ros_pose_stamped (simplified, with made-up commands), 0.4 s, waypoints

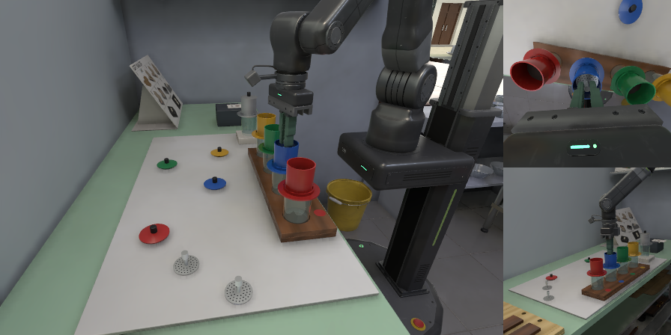R 439 135 170, 0 -1 -100, 27 -96 1, 10. Base. Camera 620 716 409, -15 -87 -46, -99 16 1
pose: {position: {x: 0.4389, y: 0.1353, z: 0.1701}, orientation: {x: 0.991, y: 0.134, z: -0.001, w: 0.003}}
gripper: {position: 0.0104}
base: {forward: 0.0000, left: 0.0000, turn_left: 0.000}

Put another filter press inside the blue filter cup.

pose: {position: {x: 0.4392, y: 0.1348, z: 0.1512}, orientation: {x: 0.992, y: 0.130, z: 0.003, w: 0.000}}
gripper: {position: 0.0204}
